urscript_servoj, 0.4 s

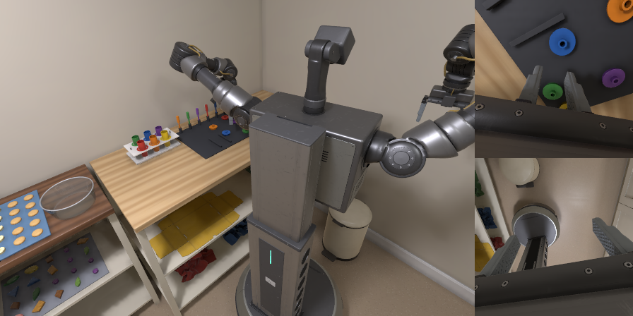R joints -31 140 54 119 -75 40 160, 427 -310 272, 0 0 -100, 0 -100 0, 110. L joints 8 117 -24 125 -63 14 71, 288 562 95, 0 0 -100, 76 65 0, 34. Torso joints 685. Base. Camera -635 -289 754, 60 54 -59, 63 -77 -7
servoj([-0.5450, 2.4488, 0.9451, 2.0692, -1.3173, 0.6994, 2.7904]) # right
rq_move(0) # right
servoj([0.1469, 2.0490, -0.4273, 2.1864, -1.0926, 0.2408, 1.2474]) # left
rq_move(176) # left
set_torso([0.685])
set_base([0.000, 0.000, 0.0000])

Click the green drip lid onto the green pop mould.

servoj([-0.5441, 2.4470, 0.9462, 2.0729, -1.3165, 0.6995, 2.7934]) # right
servoj([-0.3569, 2.0279, 0.0248, 2.1521, -1.0338, 0.1698, 1.4302]) # left
set_base([0.000, 0.000, -0.0002])
